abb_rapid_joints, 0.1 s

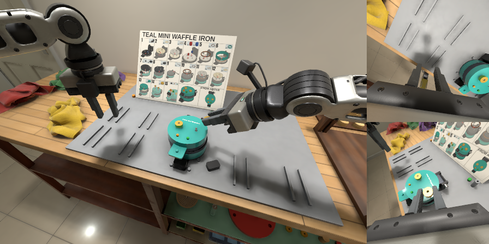R joints 97 58 -98 129 72 -38 -154, 429 -67 144, 44 63 -64, 82 -57 0, 24. L joints 109 49 -99 102 103 -93 -120, 440 221 151, 0 0 -100, 14 -99 0, 32. Torso joints 394. Base. Head 1 42. Camera 124 2 404, 74 1 -67, 2 -100 0
T_ROB_R: MoveAbsJ [97.4,57.7,-98.3,129.0,72.0,-38.4,-153.7], vmax, fine, tool0;
T_ROB_R: g_MoveTo 24.1;
T_ROB_L: MoveAbsJ [108.6,49.4,-99.0,102.3,102.8,-92.7,-119.7], vmax, fine, tool0;
T_ROB_L: g_MoveTo 31.7;
Set_torso [394.4];
Set_base [0.0,0.0,0.0];
Set_head [1.1,42.0];

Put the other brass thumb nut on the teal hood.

T_ROB_R: MoveAbsJ [96.4,57.2,-98.6,128.4,74.4,-35.1,-159.7], vmax, fine, tool0;
T_ROB_R: g_MoveTo 20.0;
